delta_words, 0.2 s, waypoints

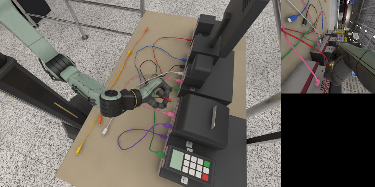R 97 520 238, 78 59 -20, 30 -8 95, 0, tips 22 42 129, 25 68 131, 8 54 75, -14 52 67. Base. Camera 679, -4 89 46, 100 5 0

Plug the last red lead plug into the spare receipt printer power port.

R left 1 tipaway 0 open 1t503516492i503484490m500501499r500500499
